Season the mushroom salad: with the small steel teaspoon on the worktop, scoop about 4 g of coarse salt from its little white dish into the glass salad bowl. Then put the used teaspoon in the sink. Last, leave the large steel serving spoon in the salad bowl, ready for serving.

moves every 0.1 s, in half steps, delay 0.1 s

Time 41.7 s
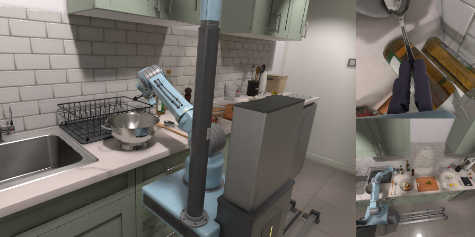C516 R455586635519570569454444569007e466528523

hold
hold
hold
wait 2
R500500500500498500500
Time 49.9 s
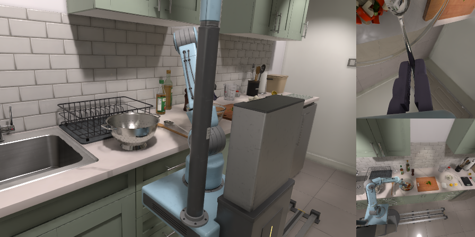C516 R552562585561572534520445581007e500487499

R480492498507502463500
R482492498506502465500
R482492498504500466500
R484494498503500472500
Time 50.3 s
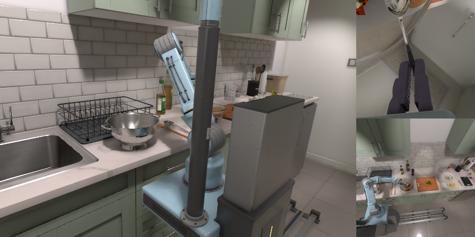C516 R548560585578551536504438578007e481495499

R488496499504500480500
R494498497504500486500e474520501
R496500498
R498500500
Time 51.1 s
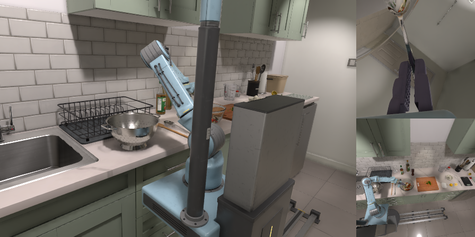C516 R545559584585536538493436576007e470502500

R462456515485482522500
R441468525483480524500
R415484532481480524500
R401500534483478524500
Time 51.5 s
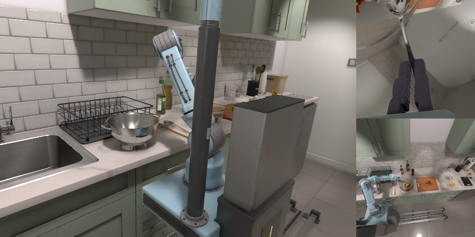C516 R536551588574552543492443582007e484490493

R391508537483478524500
R393510537483480524500
R397514538483480524500
R396520540483480522500
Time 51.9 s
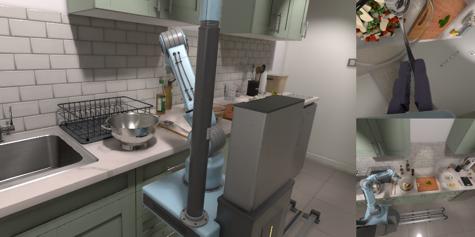C516 R514551596556570545489453588007e489490495

R400528542486484518500
R402538544488486517500
R408542545490488515500
R410542545492488513500
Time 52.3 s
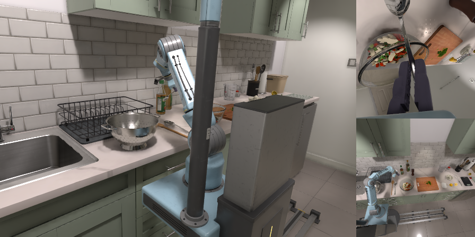C516 R491557605539582542484461591007e486496505

R408542547492488513500
R408542547490488513500
R415544552493490511500
R425546555495494509500
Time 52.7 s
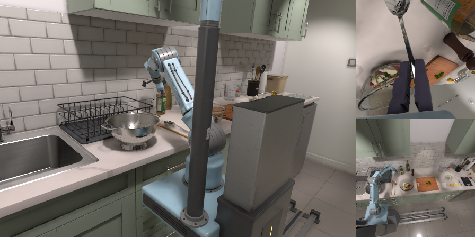C516 R471566615527588539479466592007e481508517

R445546556497496506500
R463544554
R476544545
R485548526500500500500
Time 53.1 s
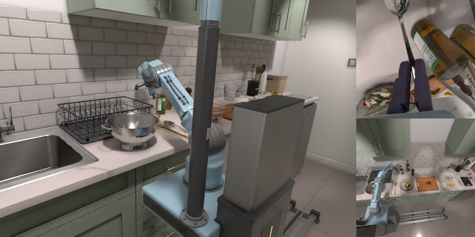C516 R458575626521590537478468592007e477528531

R495544509
R500536502
R500530500
R500520500
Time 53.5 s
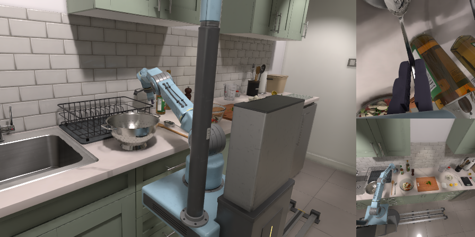C516 R456585630521590537478468592007e476536535

R500514500
R500510500
R500508500
hold
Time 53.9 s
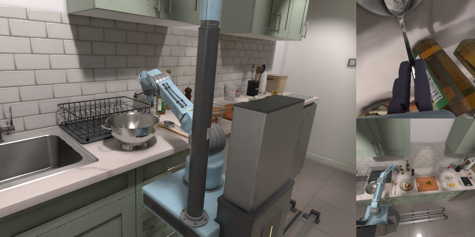C516 R456589630521590537478468592007e475537535

hold
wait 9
R500500500
R498498498
R491502495500500504500
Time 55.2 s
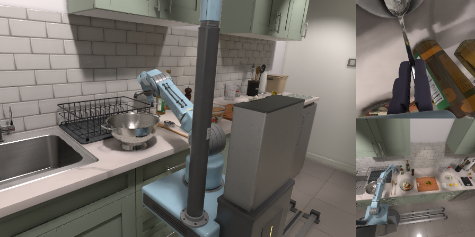C516 R456589630521590537478468592007e475537535

R485504492501500508500
R483506488499500510500
R486506486497502512500
R489510489494504515500
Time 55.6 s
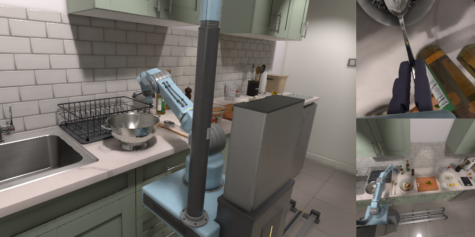C516 R453590627516592536480467592007e475535534

R493514489490506517500
R497516490483510520500
R497516488481514524500
R499516488481516522500
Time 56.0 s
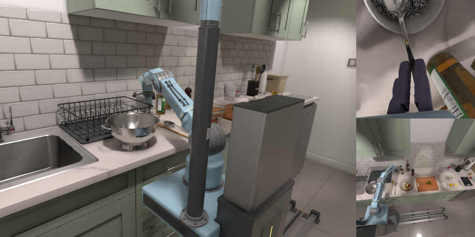C516 R451593625505596527491474596007e478534535

R498512486481516520500
R499512488481516520500
R500510486483516520500
R500510486486518516500
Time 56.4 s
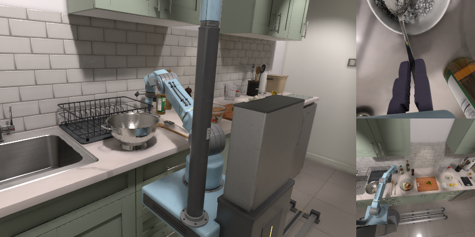C516 R451596622492599513506487599007e483536539

R496508483486518516500
R498506486489518521500e528480503
R502506486491518525500
R500504486495516528500
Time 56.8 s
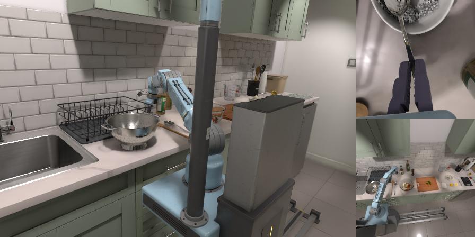C516 R451598619479598506521498598007e487534540

R499504490497514526500
R501498494501510524500
R502492498503508523500
R502492498502506516500
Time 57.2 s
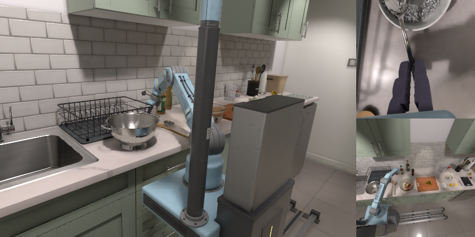C516 R451598617461592508530504595007e494527539

R502494498503504512500
R500498500501502506500
R500498500
hold
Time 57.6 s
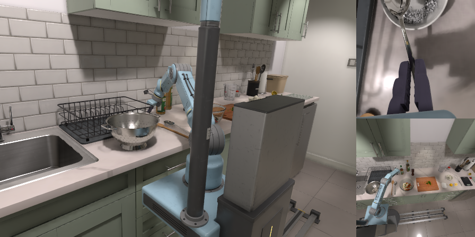C516 R451597617455589510532506594007e498524538

hold
hold
hold
hold
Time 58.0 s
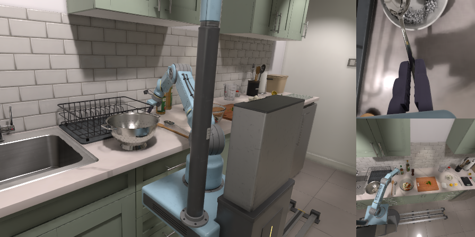C516 R451597617455589510532506594007e498524538

hold
hold
hold
R503494504505498491500
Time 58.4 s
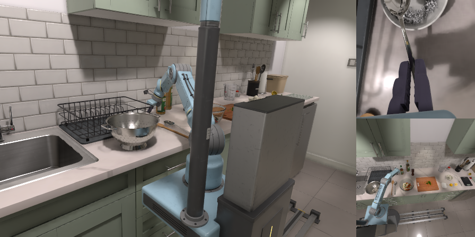C516 R451597617455589510532506594007e498524538

R507490511511496479500
R506486515514496471500
R508486517514494467500
R506484517514492465500
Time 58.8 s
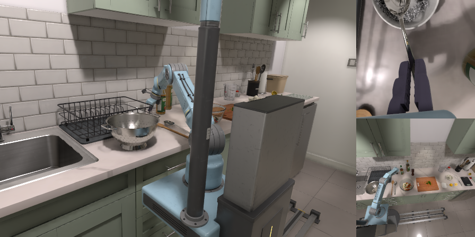C516 R452594619470594516529493595007e493524537

R504484517516492468500
R502486516516490468500
R504486519516488468500
R502488518516488470500
